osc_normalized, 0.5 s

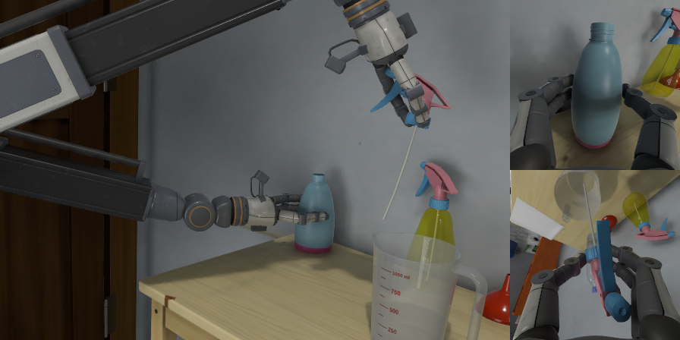R 649 -586 329, 36 -38 -85, 73 68 1, 22, tips 0 -18 144, 12 22 146, -12 20 146. L 820 -285 84, 86 -51 0, -51 -86 0, 63, tips 0 44 145, 12 -34 146, -12 -37 146. Camera -58 -960 404, 70 68 -21, 70 -71 6

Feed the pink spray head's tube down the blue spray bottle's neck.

[0.328, 0.553, 0.109, 0.012, -0.003, 0.487, 0.88, 0.000, 0.000, 0.000, 0.000, 0.000, 0.000, 0.000, 0.000, 0.000, 0.000, 0.000, 0.000, 0.000, 0.000, 0.000, 0.25, 0.000, 0.000, 0.000, 0.000, 0.000, 0.000, 0.000, 0.000, 0.000]
